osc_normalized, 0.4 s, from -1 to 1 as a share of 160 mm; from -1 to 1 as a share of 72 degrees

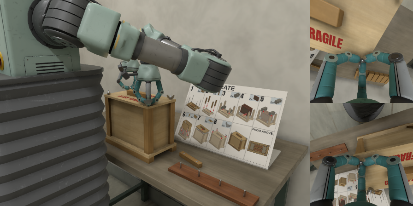R 364 -137 1028, -1 1 -100, 72 70 0, 9, tips 0 -14 132, 12 7 130, -8 6 132. L 493 110 1026, 0 0 -100, -78 63 0, 10, tips 0 16 130, 10 -6 132, -11 -3 131. Base. Camera -227 -738 1261, 70 67 -26, 69 -72 -1

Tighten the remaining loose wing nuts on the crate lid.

[-0.003, 0.003, 0.001, 0.000, 0.001, 0.113, 0.78, 0.000, -0.056, 0.020, 0.038, 0.033, 0.008, -0.056, 0.051, 0.029, 0.003, 0.007, 0.003, -0.002, 0.001, 0.102, 0.76, 0.000, 0.042, 0.011, 0.059, -0.039, 0.033, -0.067, -0.021, 0.028, 0.000, 0.000, 0.000]
